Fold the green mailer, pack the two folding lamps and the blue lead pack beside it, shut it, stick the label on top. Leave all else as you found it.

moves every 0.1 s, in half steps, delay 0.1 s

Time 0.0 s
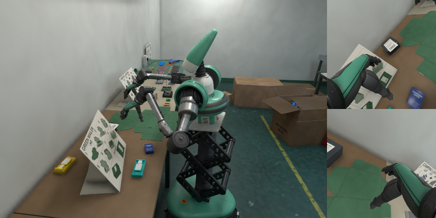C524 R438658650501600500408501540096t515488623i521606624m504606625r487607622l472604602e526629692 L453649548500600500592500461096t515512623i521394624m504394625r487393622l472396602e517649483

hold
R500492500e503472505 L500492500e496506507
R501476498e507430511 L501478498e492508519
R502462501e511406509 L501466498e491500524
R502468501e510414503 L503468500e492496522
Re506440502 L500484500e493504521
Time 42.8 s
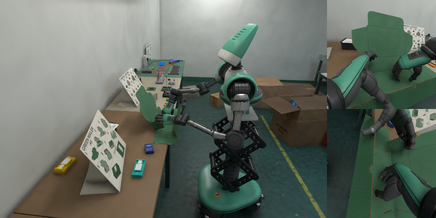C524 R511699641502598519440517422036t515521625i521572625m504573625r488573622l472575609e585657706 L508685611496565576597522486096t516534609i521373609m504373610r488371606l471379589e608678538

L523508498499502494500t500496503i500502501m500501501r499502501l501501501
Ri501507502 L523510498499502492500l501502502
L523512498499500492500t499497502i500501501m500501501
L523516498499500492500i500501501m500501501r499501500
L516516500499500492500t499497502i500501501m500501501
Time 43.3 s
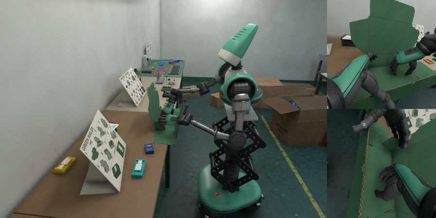C524 R511699641502598519440517422037t515521625i521572625m504573625r488573622l472575609e585657706 L514686610500566575598516486096t517530611i521375611m504374611r489372606l471381591e612678536

L506512499499500492500i500501501m500501501r499500500l500501501
L499510502r498499500
Li500501501m500501501
Lt498498502
Li500501501
Lt498500500l501502502
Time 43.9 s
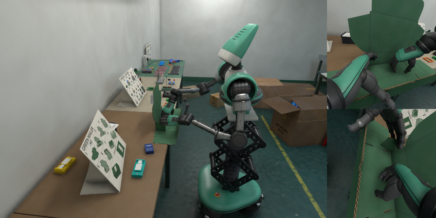C524 R511699641502598519440517422037t515521625i521572625m504573625r488573622l472575609e585657706 L515687610501567574598514486096t517528613i521376612m504375613r490370605l471381591e613678536

Lt498500500
R505512507t500497500i501511501m500503500r500504500l500503500 L497510500i500500499l500501501
R511482515t500494500i501515501m500506500r500506500l500506500 Lt498501499i500498498m500498499r497500500l500499499
R518450522503502497500i501515501m500505500 L499510502t498505496i501495496m500496497r497499499l499497497
R516426534496508499500i500505500 Lt498505495i501494495m500495495l498494493
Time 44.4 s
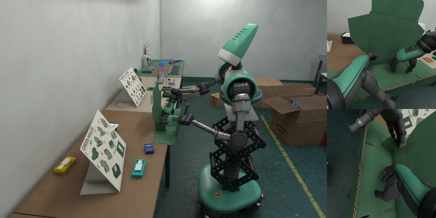C524 R513696643504598520440518422048t515517625i522584626m504577625r488577622l472580609e586656709 L515687610501567574598514486096t517531612i521376611m504374612r491370605l471381591e613678536

R515426554490518500500i499494499 Lt498504496l498494493
R514436587479534501500i499492499 L502510501t498503496m500498498
R509448611469548503500 Lr496501502
R502464613462552499500 Lt497501498r495502502
R495476600456548497500i500499500
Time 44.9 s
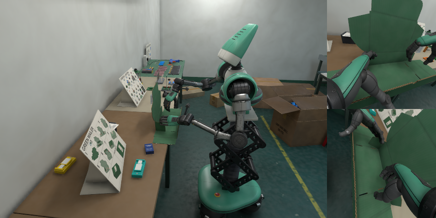C524 R517679662504600502420504440049t515515625i521579625m504578625r488578622l472581609e601651725 L515687610501567574598514486096t517537605i521371607m504370608r490367603l469375583e613678536

R485494578448544494500 L502510501t497500500r495503502
R475510562442540491500 Lr495503502
R473518555441538490500 L500512503
R473518555442538491500 Lt497499500r496503502
R472518552442538491500
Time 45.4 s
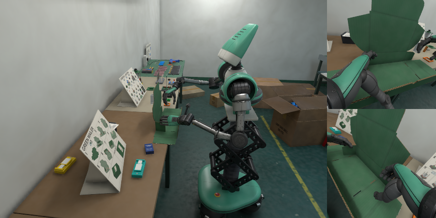C524 R513679679502588453404489476049t515515625i521579625m504578625r488578622l472581609e616654728 L516687610501567574598514486096t516537605i521371607m504370608r488369604l469375583e614678536

R472520552440538492500 L502512501t497499501r496502503
R474522551440538492500
R475522549442536491500 L500512503
R476522548442536491500 L500512503r496503502
R477520543447534492500 L500512503503502497500t498499501
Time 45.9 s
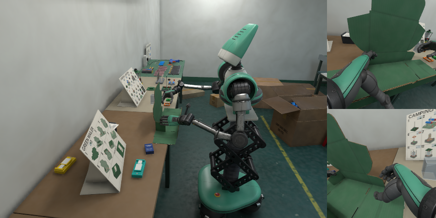C524 R506682691484553417401493515049t515515625i521579625m504579625r488578622l472581609e621663720 L516687610501567574598514486096t515537606i521371607m504370608r487370606l469374583e614678536

R487514525467522496500
Ll501501501
Lr498500500
R498500499
Lr498499499l501502502
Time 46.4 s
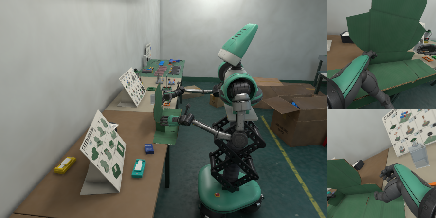C524 R503684696473536411404499528049t515515625i521579625m504579625r488578622l472581609e622666717 L516688610501567574598514486096t515536606i521371607m504370608r487371606l469374582e614678536

Ll501501501
R474510500500494500500 Lt497499500r498499499l501500501
R439526499500486500500 Ll501500500
R417534491501482498500 Lr499499499
R418532479501482498500 Ll501502503
R438522462501488498500 Lt498499501r499499499l502504505
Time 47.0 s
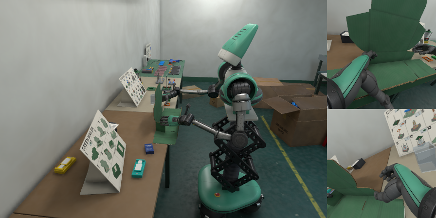C524 R492689694483536408402500519049t515515625i521579625m504579625r488578622l472581609e601664711 L516688610502567574598513486096t515537606i521371607m504370608r487370605l469374581e614678536

R463510441 Ll501502503
R496504439 Ll501502503
R525502454 Lr497498499
R543502463500500500500e557520513
R548500464
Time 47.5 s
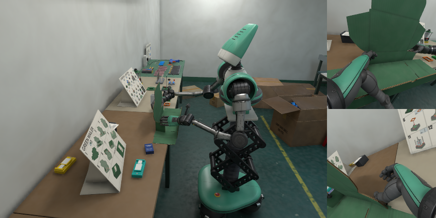C524 R489691682486537408401500515048t515515625i521579625m504579625r488578622l472581609e602667709 L516688610502567574598514486096t515536606i521371607m504370608r488370605l469375583e614678536

R537500455 Lt499499500l501502503
R519502446
R503502437
R494500435
R494500451 Lt500499501r497498499
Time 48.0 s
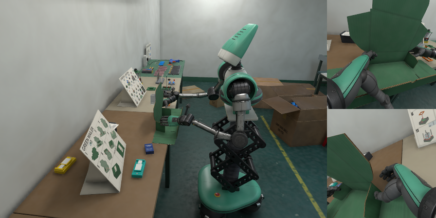C524 R495691669487536408401500514048t515516624i521579625m504579625r488578622l472581609e608670707 L516688610502567574598514485096t514537606i521371607m504370608r488370605l469375583e614678536

R495500478t501499500
hold
hold
Lr496499499
R498500499
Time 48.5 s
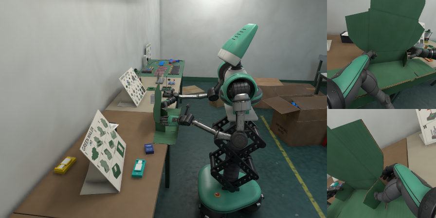C524 R494691665487536408401500514049t515514624i521579625m504579625r488578622l472581609e608670706 L516688611501567574598514486096t515536606i521371607m504370608r488369604l469375583e614678536

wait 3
R498500493i500497500m500496500r500496500l500497500 Lr497499499
R500500487i500491500m500491500r500491500l500491500
R501500483i500488500m500488500r500488500l500488500
R503500484i500488500m500488500r500488500l501488500
R503500484t500501500i500493500m500494500r500495500l501494500
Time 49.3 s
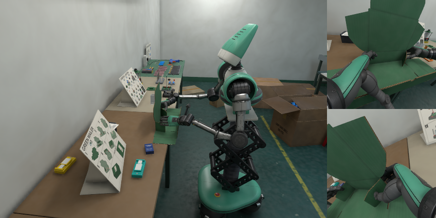C524 R494691662487536408401500514039t515514624i521568626m504568625r488568622l472571609e608671706 L516688611501567574598514486096t515536606i521371607m504370608r487369604l469375583e614678536

R500500484t501506499i500501499m500503499
R500500484t501508499i500502499m500504499
R501500483t501511499i500499499m500500499r499500500
R503502487i500497500m500497500r500496500l500496500 Lt498500500
R502502494i500497500
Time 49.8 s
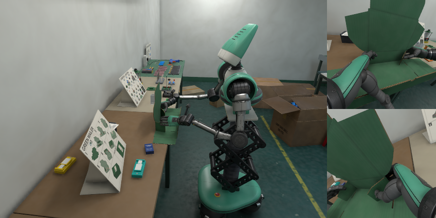C524 R495691658487536408401500514028t515523623i521565625m504566624r487565622l473567609e609671705 L516688611501567574598514486096t515536606i521371607m504370608r487369604l469375583e614678536

Rt500504500i500496500m500497500r500498499l500496500 Ll502503503
R498500499t500505499i500495499m500497500r500497499l500497500
R496500499t501507499i500494499m500497500l500497500
R493500499t501508499i500494499m500496500r500498500l500497500 Ll502504504
Rt501508499i500494499 Ll502503504
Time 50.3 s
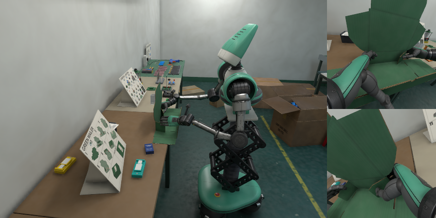C524 R495691658486536408401500514018t515529623i521561625m504562625r487561621l472561609e608671705 L516688610502567575598514486096t515536606i521371607m504370608r488369605l469375583e614678536

Rt500508498i500493498m500496499r500499500l500497500
Rt500508498i499493498m500496499r500498500l500497500 Ll502503504
Ri499493498m500496499l500497500 Ll501502503
Rt500505499l500498500
Rt500505499i500494499m500497500r500498499l500498500
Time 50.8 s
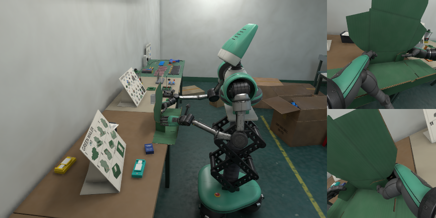C524 R494691658486536408401500515006t515535622i520555624m504557624r487559621l472556609e608671705 L516688610502567574598514486096t515536606i521371607m504370608r488370605l469375584e614678536

R500500500t500503499i500497499m500499500r500499500l500499500 Ll502502502
R500500503t500500499i500501500m500501500r500501500l500501500 Lt499500500r497497498
R502500510t500499500r500502501l500502500 Ll502501501
R502500520t500499500i500502500m500502500r500503500l500503500 Ll502502502
R503500531t500498500i500502500m500503500r500503500l500503500 Ll501502502
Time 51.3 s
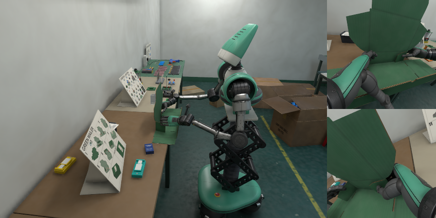C524 R495691660486536408401500514009t515533623i520557624m504558624r487560622l472557610e609671705 L516688610502567574598514486096t515537606i521371607m504370608r488370605l470376585e614678536

R505502541t500498500i500503500m500504500r500504500l500504500 Lt500499500r495496497
R508500550t500489501i500511501m500512501r500512500l500512500
R511500556t500480501i500517501m500513500r500512500l500516500 Lt500499501l501501501
R512500567t500483501i500516500m500514500r500510500l500514500 Ll501500500
R516502578t500492501i500509500m500509500r500508500l500512499
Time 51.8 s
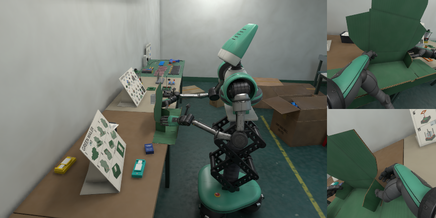C524 R497691673486536408401500515043t515516624i520574625m504573625r487573622l472574610e611670709 L516688610502567574598514485096t516536606i521371607m504370608r488370605l470377586e614678536

R506494580t500500501i500504500 Ll501500500
R485480571 Lr495497497l501500499
R476474551t500501500 Lr495497497l501499498
R484486523
R496498505 Lt498499500l501500499
